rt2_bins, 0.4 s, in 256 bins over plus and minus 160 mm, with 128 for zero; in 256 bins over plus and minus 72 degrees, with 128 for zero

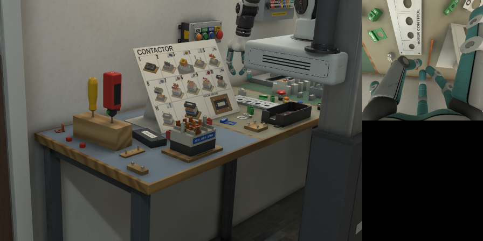R 509 -241 137, 10 -1 -99, 75 66 7, 14, tips 0 -16 146, 112 -36 130, 9 12 146, -8 12 146, -112 -37 130. Base. Camera -649 1371 548, 64 -71 -30, -73 -68 4

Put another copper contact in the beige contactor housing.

0 174 106 84 132 127 92 232 128 128 128 128 128 128 128 128 128 128 128 128 128 128 128 128 128 128
